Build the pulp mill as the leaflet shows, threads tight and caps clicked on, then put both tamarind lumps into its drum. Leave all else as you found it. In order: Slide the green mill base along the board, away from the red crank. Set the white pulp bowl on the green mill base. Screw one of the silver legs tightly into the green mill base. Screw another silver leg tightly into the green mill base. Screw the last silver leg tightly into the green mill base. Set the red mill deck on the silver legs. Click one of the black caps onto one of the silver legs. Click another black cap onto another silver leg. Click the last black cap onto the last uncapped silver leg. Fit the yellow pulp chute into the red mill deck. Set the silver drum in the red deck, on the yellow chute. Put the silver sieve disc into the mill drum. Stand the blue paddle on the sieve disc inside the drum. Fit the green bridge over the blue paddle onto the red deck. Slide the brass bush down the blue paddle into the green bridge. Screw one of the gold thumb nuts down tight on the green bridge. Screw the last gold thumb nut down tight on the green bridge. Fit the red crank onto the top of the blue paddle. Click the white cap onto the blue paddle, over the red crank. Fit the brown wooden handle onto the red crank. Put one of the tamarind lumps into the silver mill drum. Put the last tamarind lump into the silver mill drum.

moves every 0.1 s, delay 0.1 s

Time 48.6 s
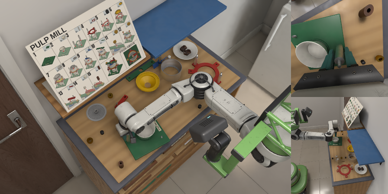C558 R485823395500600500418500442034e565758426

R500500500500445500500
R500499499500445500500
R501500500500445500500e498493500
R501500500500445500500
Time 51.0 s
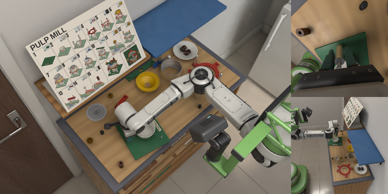C558 R485823395500600500463500593034e564749426

R500499500500500500466
hold
hold
hold
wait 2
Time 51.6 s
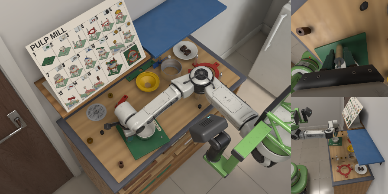C558 R485823395500600500463500593026e564749426

R500500500500501500500
R500500500500512500500
R500500500500526500500
R500500500500540500500e500501500
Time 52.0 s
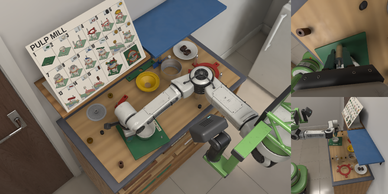C558 R485823395500600500465500594023e564749426

R500500500500549500500
R500500500500553500500e500501500
R500500500500555500500
R500500500500555500500e500502500
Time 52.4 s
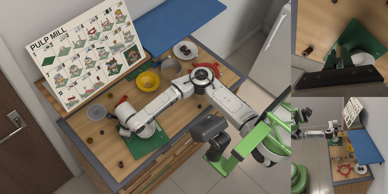C558 R485823395500600500533500594023e564750426

R500500500500555500500
R500500500500555500500e500501500
R500500500500556500500
R500500500500556500500
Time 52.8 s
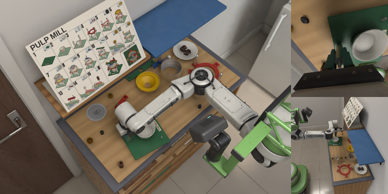C558 R485823395500600500586500551023e564751426

R500500500500555500500e501505500
R500500500500555500500
R500500500500555500500e500501500
R500500500500555500500
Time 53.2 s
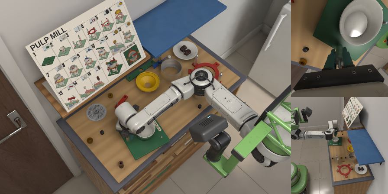C558 R485823395500600500594500465023e564753426

R500500500500555500500
R500500500500555500500e501503500
R500500500500555500500
R500500500500556500500
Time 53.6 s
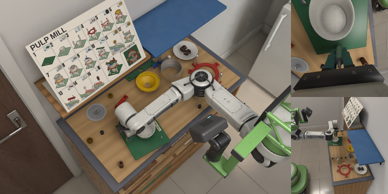C558 R485823395500600500540500408023e565754426

R500500500500556500500e501505500
R500500500500555500500
R500500500500555500500e502506500
R500500500500555500500e502505500
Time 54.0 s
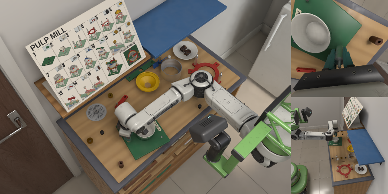C558 R485823395500600500462500407023e565756426

R500500500500555500500
R500500500500555500500e502506500
R500500500500555500500
R500500500500555500500e502506500
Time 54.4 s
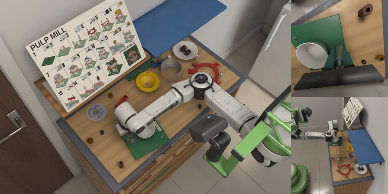C558 R485823395500600500408500462023e565759426

R500500500500555500500
R500500500500549500500
R500500500500541500500e500505499
R500500500500526500500
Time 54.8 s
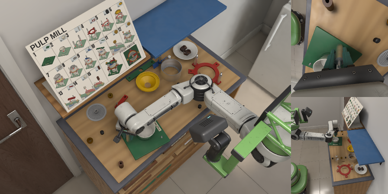C558 R485823395500600500407500537023e565763425

hold
hold
hold
R500500500500500500511
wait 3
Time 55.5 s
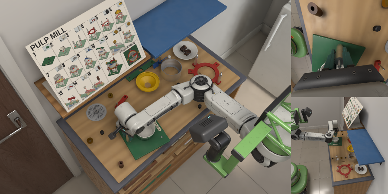C558 R485823395500600500418500557023e565763425

hold
hold
R500499500500494500500
R500499500500481500500
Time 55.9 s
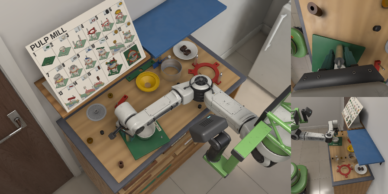C558 R485823395500600500418500557034e565763425

R500499500500467500500
R501500500500455500500e501492502
R501500500500447500500
R500499500500444500500e499491501
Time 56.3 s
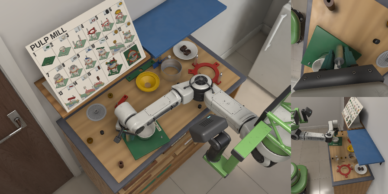C558 R485823395500600500404500526034e565761425

R500500499500444500500
R500500500500444500500e500492501
R500500501500444500500
R500499500500444500500e500492501
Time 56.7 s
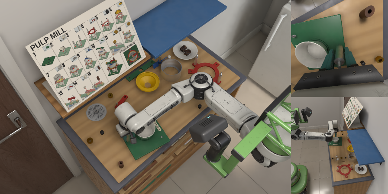C558 R485823395500600500419500441034e565758426

R500499499500444500500
R500499500500444500500
R500500500500444500500e499495500
R501500500500444500500
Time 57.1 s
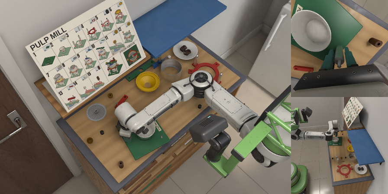C558 R485823395500600500477500403034e565756426

R500499500500444500500e498492500
R500500500500444500500
R500499500500444500500
R501499500500444500500e499495500
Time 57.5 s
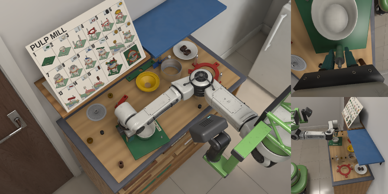C558 R485823395500600500555500416034e564754426

R500500500500445500500
R500500500500444500500e500495500
R500500500500444500500
R500499500500444500500e499495500
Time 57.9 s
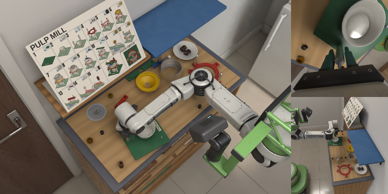C558 R485823395500600500598500482034e564752426

R500500500500444500500
R500499500500444501500e501496501
R500499500500444501500
R501500500500444500500e500496500
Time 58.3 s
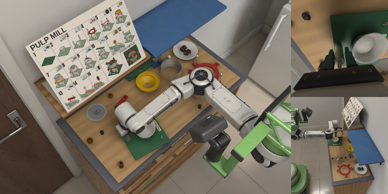C558 R485823395500600500581500559034e564751426

R501500500500447500500
R500499500500455500500
R500500500500466500500e500499500
R500499500500482500500
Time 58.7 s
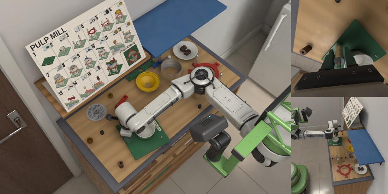C558 R485823395500600500517500599034e564750426

R500499499
hold
R500500500500500500466
hold
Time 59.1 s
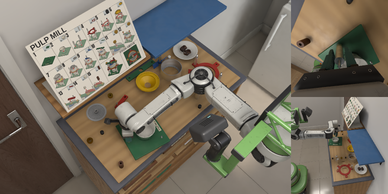C558 R485823395500600500494500600034e564749426

hold
hold
hold
hold
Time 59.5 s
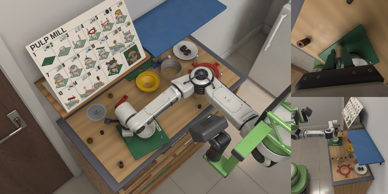C558 R485823395500600500493500600023e564749426

R500499500500505500500
R500499500500518500500
R500500500500532500500e500499500
R500500500500543500500
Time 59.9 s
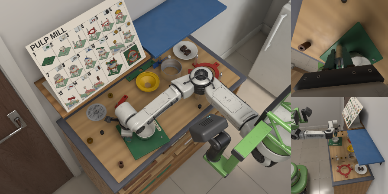C558 R485823395500600500510500599023e564750426

R500500500500549500500
R500500500500552500500e500502500
R500500500500553500500
R500500500500553500500
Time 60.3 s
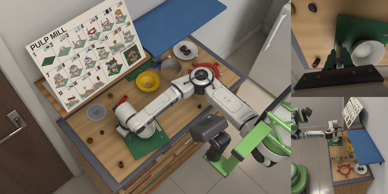C558 R485823395500600500573500569023e564750426

R500500500500552500500e500502500
R500500500500552500500
R500500500500552500500
R500500500500553500500e501504500
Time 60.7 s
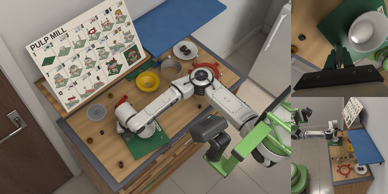C558 R485823395500600500600500500023e564752426

R500499500500553500500
R500499500500553500500e500502500
R500499500500552500500
R500499500500552500500e501504500
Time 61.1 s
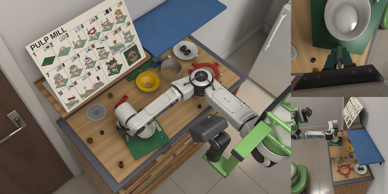C558 R485823395500600500579500438023e564753426

R500499500500550500500
R500499500500543500500e501503500
R500499500500536500500
R500499500500531500500e500500500
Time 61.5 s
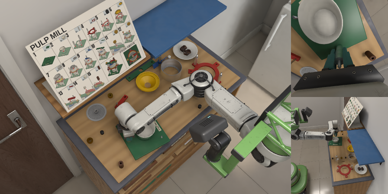C558 R485824395500600500515500401023e565755426

R500499500500529500500
R500499500500529500500
R500500500500529500500
R500500500500529500500e500500500
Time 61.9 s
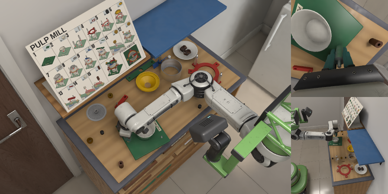C558 R485823395500600500479500402024e565756426

R501500500500524500500
R501500500500515500500
hold
hold
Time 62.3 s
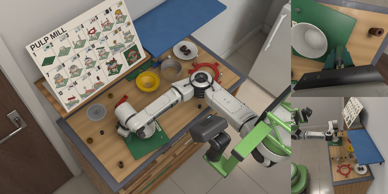C558 R485823395500600500449500414023e565757426

R500500500500502500513
hold
R500500500500501500500
hold
hold
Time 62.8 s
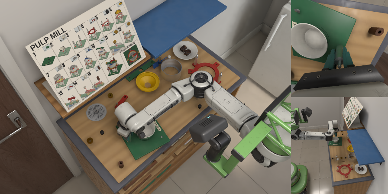C558 R485823395500600500449500414023e565757426

hold
hold
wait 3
R500498500
R500489500
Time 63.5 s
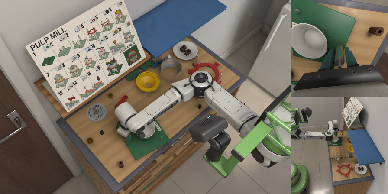C558 R485824395500600500448500414036e565757426

R500478500
R500468500
R500463500
R502468501500493500500e501481502
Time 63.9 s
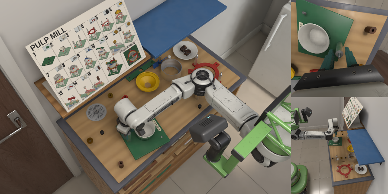C558 R485814395500600500448500414036e565753426

R504477502500485500503e503483503
R511483508500478500500
R521484515500474500500
R531484524500473500500
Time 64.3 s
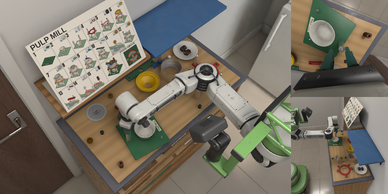C558 R487805397500600500465500406037e567747428

R539488528500472500500e541494521
R545492532500472499500e547496521
R548494534500472499500e551496519
R549498535500472500500e554501517
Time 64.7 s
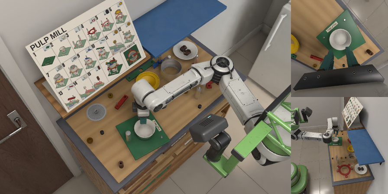C558 R502800408500600500505500400039e584744436

R550500535500472500500e556501513
R550502536500472500500e556503510
R550505536500472499500e555505506
R550504536500472499500e555504502
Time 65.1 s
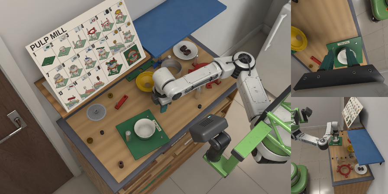C558 R526800424500600500549500413039e607745442

R550506535500472499500e555503499
R550507535500471500500
R549508536500471500500
R549509535500472500500
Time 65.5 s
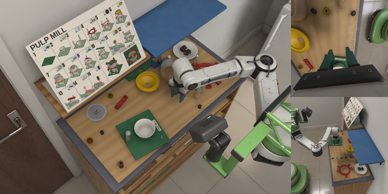C558 R545802437500600500576500435039e631747441

R549510535500472500500e544502488
R546511533500473500500
R542510530501475499500
R533509523501480499500
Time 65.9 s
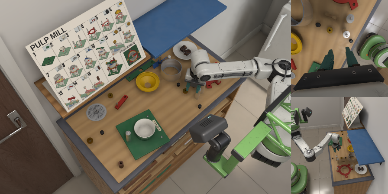C558 R567807453500600499597500474039e650749436

R523508516500486500500
R512505509500492500500
hold
hold
